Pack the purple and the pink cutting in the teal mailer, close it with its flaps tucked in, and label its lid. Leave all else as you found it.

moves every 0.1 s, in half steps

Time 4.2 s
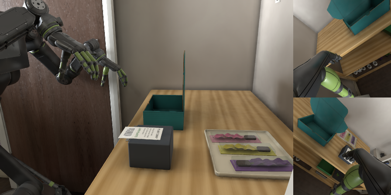C516 R445529429500600501599501489096t515488623i521606624m504606625r487607622l472604602e389510368 L455562536499600500401499512096t515512623i521394624m504394625r487393622l472396602e379554576

R498498500 L498498500
hold
R498500504504502500500
R495502512512504503500
R495504520520504505500e496504498
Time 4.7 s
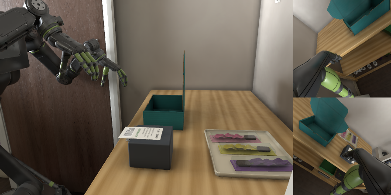C516 R444530431498600506599503487096t515488623i521606624m504606625r487607622l472604602e389511368 L455562536499600500401499512096t515512623i521394624m504394625r487393622l472396602e379554576

R494506528528506506500e494504498
R492508536535510510500e492504496
R489506543543514513500e490504493
R487502549549518517500e490508493
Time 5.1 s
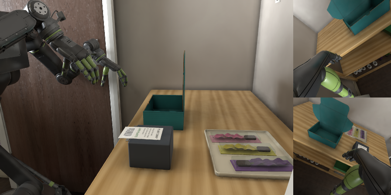C516 R443531439493595530598513483096t515488623i521606624m504606625r487607622l472604602e387512367 L455562536499600500401499512096t515512623i521394624m504394625r487393622l472396602e379554576

R485496553557522521500e488512495
R485490555564528528500e484514493
R487480555570532534500e484512493
R487470555574534540500e483514491
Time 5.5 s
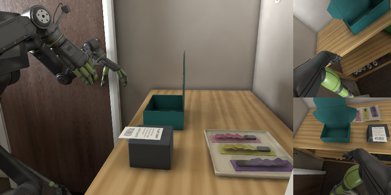C516 R440527454486564576585547477096t515488623i521606624m504606625r487607622l472604602e384514365 L455562536499600500401499512096t515512623i521394624m504394625r487393622l472396602e379554576

R491460550579538549500e481514491
R498450542583542557500e480516493
R506440530584544563500e481512491
R515434517586544571500e479512491
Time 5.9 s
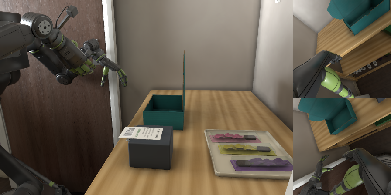C516 R441514463499504600550587497096t515488623i521606624m504606625r487607622l472604602e380517364 L455562536499600500401499512096t515512623i521394624m504394625r487393622l472396602e379554576

R526434502587544579500e479512491
R537434484591546585500e477512491
R544440469591542587500e476516493
R553448453593540592500e476512493
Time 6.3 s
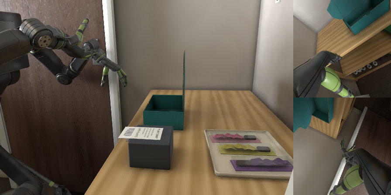C516 R451499458545455577498586551096t515488623i521606624m504606625r487607622l472604602e375520362 L455562536499600500401499512096t515512623i521394624m504394625r487393622l472396602e379554576

R560460437595538594500e476512493
R560474427595534592500e477510491
R559488417595532588500
R557502411597530586500
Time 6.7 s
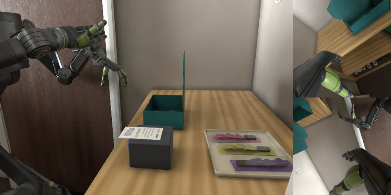C516 R467495440589465528478520595096t515488623i521606624m504606625r487607622l472604602e370521360 L455562536499600500401499512096t515512623i521394624m504394625r487393622l472396602e379554576

R553514409597528580500
R545526411594528574500
R539534412590526567500
R531542416587526561500
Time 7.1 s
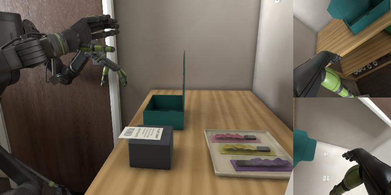C516 R477503419600510500505448585096t515488623i521606624m504606625r487607622l472604602e366523358 L455562536499600500401499512096t515512623i521394624m504394625r487393622l472396602e379554576

R525546421583526555500e482502495
R516546427577526549500
R512546435570524542500
R505546444562524536500
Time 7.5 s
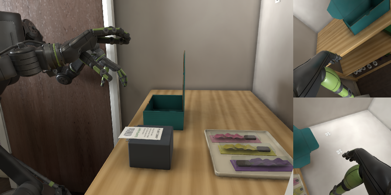C516 R481515404589545498542420543096t515488623i521606624m504606625r487607622l472604602e362524357 L455562536499600501401499512096t515512623i521394624m504394625r487393622l472396602e379554576

R503538452552522529500e492500498
R500534460545520523500e492496496
R498526468535516518500e492498496
R495522476527512514500e494500498
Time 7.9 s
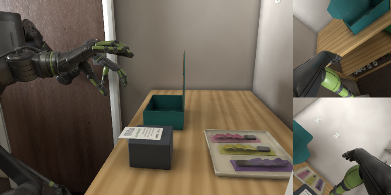C516 R481522396581558503558419513096t515488623i521606624m504606625r487607622l472604602e360524357 L455562536499600501401499512096t515512623i521394624m504394625r487393622l472396602e379554576

R497512484517508509500e496502500
R498504494508504504500
R498500500502502502500
hold
